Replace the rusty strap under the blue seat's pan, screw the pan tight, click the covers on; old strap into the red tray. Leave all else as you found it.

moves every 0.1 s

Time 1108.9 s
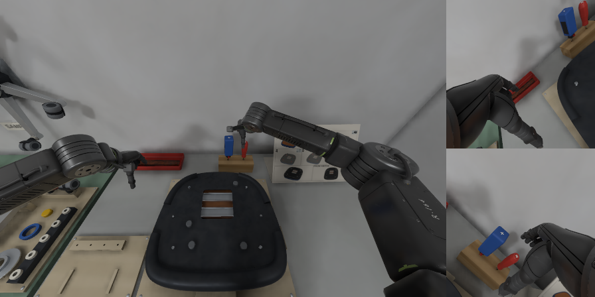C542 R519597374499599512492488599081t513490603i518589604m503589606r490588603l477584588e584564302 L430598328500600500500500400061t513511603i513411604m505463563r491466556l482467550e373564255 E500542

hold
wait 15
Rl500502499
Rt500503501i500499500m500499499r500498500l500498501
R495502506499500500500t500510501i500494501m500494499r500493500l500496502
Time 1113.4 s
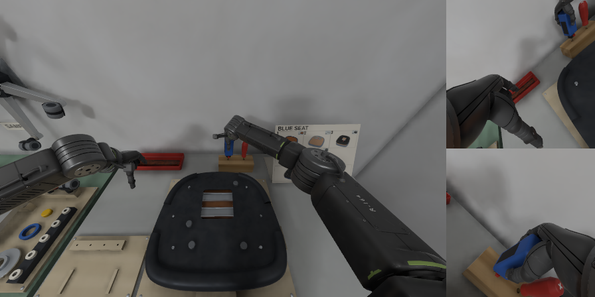C542 R506622391499600503491497600042t513511605i517566605m503565605r490564602l477565592e557572307 L430598328500600500500500400061t513511603i513411604m505463563r491466556l482467550e373563255 E500542

Rt500504500i500495500m500495500r500495500l500496500
Rt500499500i500495500m500495500r500495500l500496500
Ri500497500m500501500r500501500l500495500
Rt500508499i500497499m500499499r500499500l500498500
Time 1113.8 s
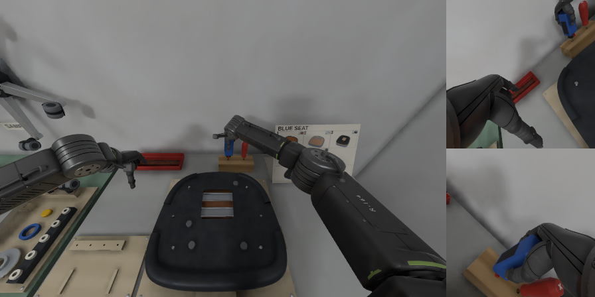C542 R506622391499600503491497600041t513509605i517562606m503563605r490562602l477559592e557572307 L430598328500600500500500400061t513511603i513411604m505463563r491466556l482467550e373563255 E500542

Rt501518497i500494499m500497499r500499500
Rt501525494i500489497m500494498r500497499
Rt501523495r500496499
Rt501523495i500486497m501491498l500498500
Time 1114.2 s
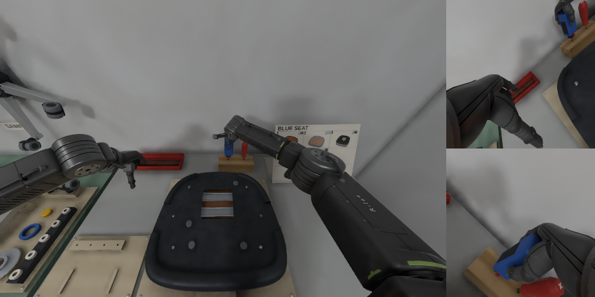C542 R506622391499600503491497600037t513513604i517562605m503562605r490562602l477559592e557572307 L430598328500600500500500400061t513511603i513411604m505463563r491466556l482467550e373563255 E500542

R501499499
hold
Rm500493498
hold
R501496499 L504499499500500498500
R502485498500499500500 L514498501500500492500
R502472498 L525498503501500486500
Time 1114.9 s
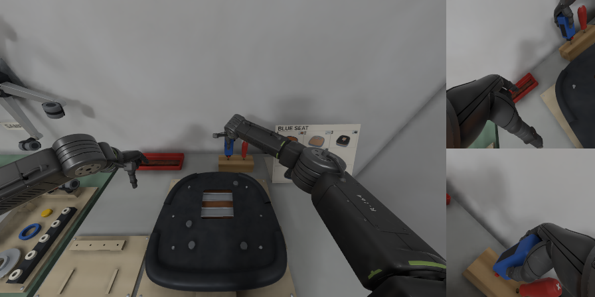C542 R506620391499600503491497600037t513513604i518562605m503562605r490562602l477557592e557572307 L433598329506600500500500400061t513511603i513411604m505463563r491466556l482467550e373564255 E500542

R502460497500498500500 L535497504501499481500
R502453497500498500500 L539497504501499478500
R502449497500497500500e505473503 L541497505501499477500
R501448495500496500500 L541497506501499476500
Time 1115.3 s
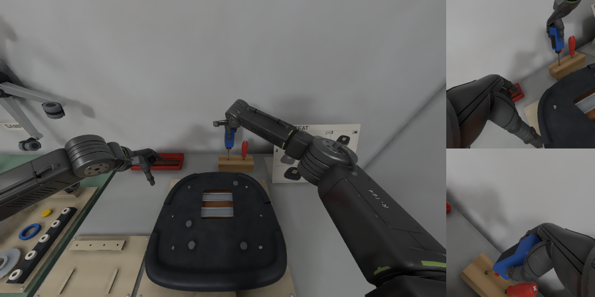C542 R506605390499600503488497599037t513513604i518562605m503562605r490562602l477557592e560565308 L446597331530595501501501400061t513511603i513411604m505463563r491466556l482467550e375567258 E500542

R502447491500495500500 L542498505501499476500
R503451483500494500500 L543498505501499476500
R506459469500492500500 L543498505501500476500
R508470455500491499500e540484492 L543498505501500476500
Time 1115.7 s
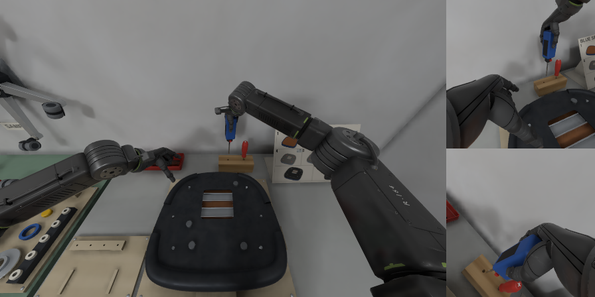C542 R507589383499600503480497598037t513513604i518562605m503562605r490562602l477557592e566558308 L462597333556583501502500400061t513511603i513411604m505463563r491466556l482467550e378573262 E500542

R509481444500491499500e546477488 L543499505501499476500
R510488438499491499500e546475485 L542499505501499476500e515525512
R510493436498491500500t499524494e543476483 L542499505501499476500
R510493436498491500500e538478482 L542499505501499476500
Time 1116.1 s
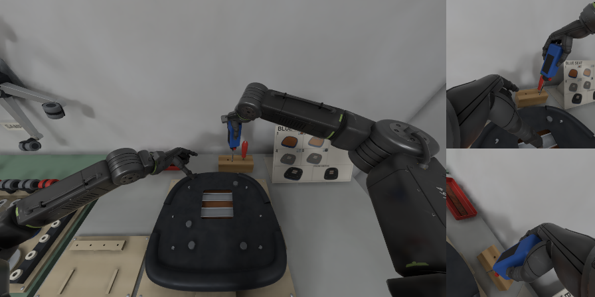C542 R509586366499600504471496596037t513513604i518562605m503562605r490562602l477557592e581551303 L475596335574567502503500400061t513511603i513411604m505463563r491466556l482467550e382581267 E500542

R510494436498491499500e536478480 L543500505501499476500
R509494439498491499500e530481481 L542500505501499477500
R508494447498492499500 L539499504501499478500
R506495459498494500500 L533500503501499481500
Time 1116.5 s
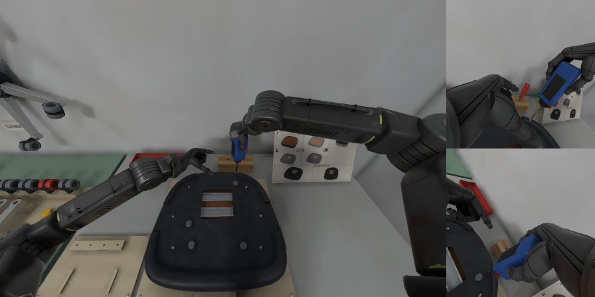C542 R512583346500600503462497592037t513513604i518562605m503562605r490562602l477557592e593544296 L489595337590544503503500400061t513511603i513411604m505463563r491466556l482467550e391594270 E500542

R504497475 L521500502
hold
hold
L500500499500500499500
